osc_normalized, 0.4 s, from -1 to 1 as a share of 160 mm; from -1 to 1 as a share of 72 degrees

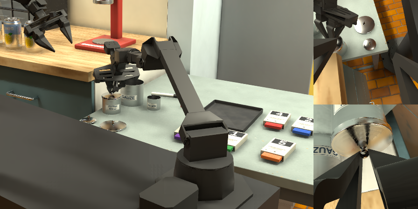R 444 136 81, 33 54 -77, -86 52 -1, 8. L 317 240 241, 5 -71 -70, -93 22 -29, 66. Camera -840 -988 643, 76 55 -34, 60 -80 3

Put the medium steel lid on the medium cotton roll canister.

[0.000, -0.004, -0.008, -0.004, 0.001, -0.003, 0.10, 0.000, 0.000, 0.000, 0.000, 0.000, 0.000, -1.00]
